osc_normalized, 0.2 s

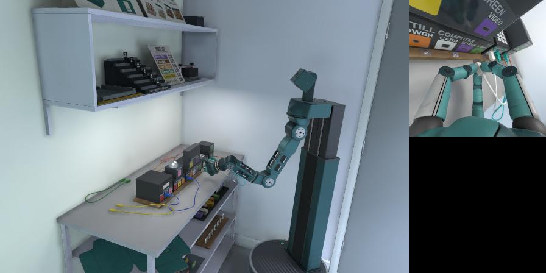R 541 -251 907, 5 -91 -41, -95 -17 26, 10, tips 0 -10 150, 13 7 152, -13 7 152. Base. Camera 1141 1411 1671, -32 -90 -30, -95 32 4

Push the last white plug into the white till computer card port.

[0.196, 0.088, -0.055, -0.080, 0.181, 0.097, 1.00, 0.000, 0.000, 0.000, 0.000, 0.000, 0.000, 0.000, 0.000, 0.000, 0.000, 0.000, 0.000]
